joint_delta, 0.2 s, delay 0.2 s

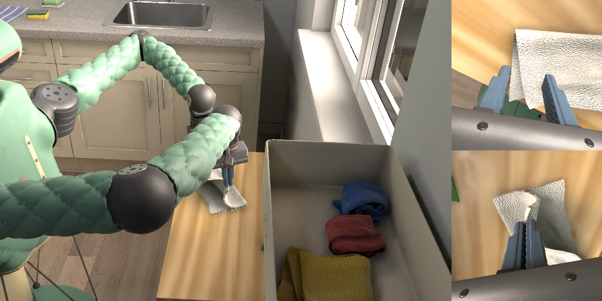R joints 109 1 -103 99 -76 73 151, 607 287 92, 5 4 -100, -83 -56 -6, 2. L joints 70 92 -68 139 92 -87 83, 474 436 54, 4 -6 -100, 59 -80 7, 40. Torso joints 462. Camera 897 -751 933, -23 79 -56, 96 29 3

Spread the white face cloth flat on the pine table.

R501493505478506508486501 L500500500500500500500500
